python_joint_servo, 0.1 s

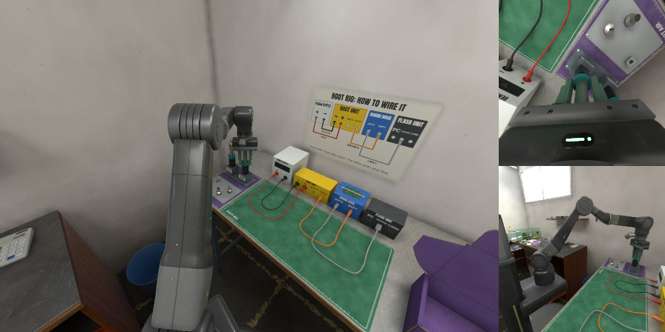R joints 41 48 49 0 83 -4, 501 -469 114, 0 0 -100, 59 80 0, 34. Torso joints 347. Base. Head -36 34. Camera -97 -54 587, 67 -49 -56, -59 -81 0
arm.servo_j([0.713, 0.843, 0.847, -0.001, 1.454, -0.078])
arm.gripper.move(0.034)
torso.move(0.347)
base.move(0.000, 0.000, 0.000)
head.move(-0.633, 0.596)

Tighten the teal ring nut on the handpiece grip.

arm.servo_j([0.714, 0.844, 0.844, 0.001, 1.456, 0.401])
arm.gripper.move(0.028)
